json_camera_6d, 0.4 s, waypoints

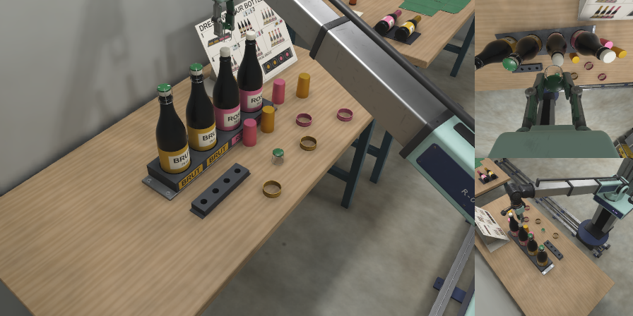R -35 -350 1101, 0 71 70, 65 -53 54, 33. Camera 911, 0 -71 -70
{"arm": {"position": [-0.035, -0.350, 1.101], "rotation": [-0.760, -0.457, 0.463, 0.650, -0.532, 0.542], "gripper": 0.033}}

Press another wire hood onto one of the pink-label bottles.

{"arm": {"position": [-0.036, -0.342, 1.128], "rotation": [-0.784, -0.435, 0.442, 0.621, -0.549, 0.560], "gripper": 0.024}}
